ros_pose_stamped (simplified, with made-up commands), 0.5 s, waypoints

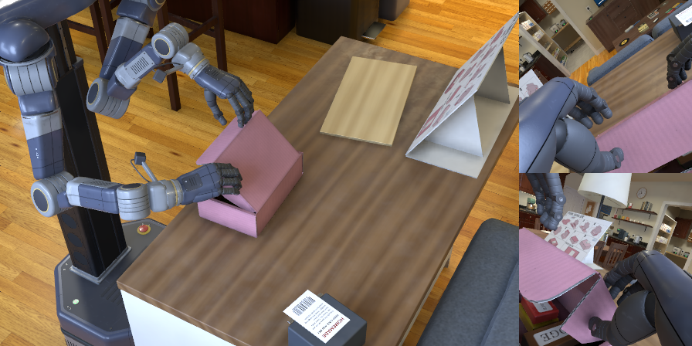R 521 -112 136, 16 69 -70, 64 46 61, 33, tips 15 24 124, 21 74 126, 4 70 125, -13 66 122, -28 68 109. L 465 14 206, 31 -3 -95, -95 -2 -31, 40, tips 15 -19 124, 21 -74 126, 4 -74 126, -12 -75 122, -28 -77 109. Base. Camera 1274 -1128 1320, -40 62 -68, 86 51 -4
right_pose: {position: {x: 0.5206, y: -0.1121, z: 0.1361}, orientation: {x: -0.349, y: -0.853, z: -0.382, w: 0.061}}
right_gripper: {position: 0.0328}
right_thumb: {thumb_x: 0.0151, thumb_y: 0.0242, thumb_z: 0.1243}
right_index: {index_x: 0.0207, index_y: 0.0736, index_z: 0.1260}
right_middle: {middle_x: 0.0041, middle_y: 0.0704, middle_z: 0.1249}
right_ring: {ring_x: -0.0127, ring_y: 0.0663, ring_z: 0.1216}
right_little: {little_x: -0.0279, little_y: 0.0683, little_z: 0.1092}
left_pose: {position: {x: 0.4647, y: 0.0137, z: 0.2063}, orientation: {x: -0.702, y: 0.695, z: -0.120, w: 0.099}}
left_gripper: {position: 0.0396}
left_thumb: {thumb_x: 0.0146, thumb_y: -0.0193, thumb_z: 0.1240}
left_index: {index_x: 0.0207, index_y: -0.0738, index_z: 0.1257}
left_middle: {middle_x: 0.0040, middle_y: -0.0739, middle_z: 0.1256}
left_ring: {ring_x: -0.0124, ring_y: -0.0747, ring_z: 0.1217}
left_little: {little_x: -0.0277, little_y: -0.0768, little_z: 0.1094}
base: {forward: 0.0000, left: 0.0000, turn_left: 0.000}

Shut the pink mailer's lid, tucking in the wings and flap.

right_pose: {position: {x: 0.5209, y: -0.1122, z: 0.1353}, orientation: {x: -0.350, y: -0.853, z: -0.382, w: 0.061}}
right_gripper: {position: 0.0312}
right_thumb: {thumb_x: 0.0142, thumb_y: 0.0247, thumb_z: 0.1243}
right_index: {index_x: 0.0207, index_y: 0.0701, index_z: 0.1256}
right_middle: {middle_x: 0.0041, middle_y: 0.0708, middle_z: 0.1249}
right_ring: {ring_x: -0.0127, ring_y: 0.0662, ring_z: 0.1216}
right_little: {little_x: -0.0280, little_y: 0.0686, little_z: 0.1091}
left_pose: {position: {x: 0.4627, y: 0.0064, z: 0.2014}, orientation: {x: -0.712, y: 0.685, z: -0.107, w: 0.113}}
left_gripper: {position: 0.0392}
left_thumb: {thumb_x: 0.0148, thumb_y: -0.0193, thumb_z: 0.1240}
left_middle: {middle_x: 0.0038, middle_y: -0.0733, middle_z: 0.1260}
left_ring: {ring_x: -0.0124, ring_y: -0.0743, ring_z: 0.1217}
left_little: {little_x: -0.0278, little_y: -0.0769, little_z: 0.1094}
base: {forward: -0.0002, left: 0.0000, turn_left: 0.000}
